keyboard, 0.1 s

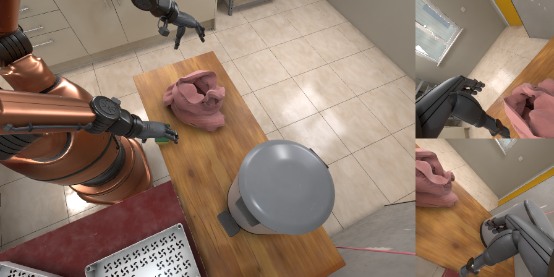R -149 606 282, -2 100 -1, 98 2 19, 81, tips 13 -10 103, 18 89 104, 3 90 105, -11 90 102. L -59 519 611, 0 100 0, -91 0 -41, 81, tips 13 10 103, 18 -89 104, 3 -89 105, -11 -90 102. Camera 899, 1 91 42, 100 -1 0

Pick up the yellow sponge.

R> f18 w14 e1
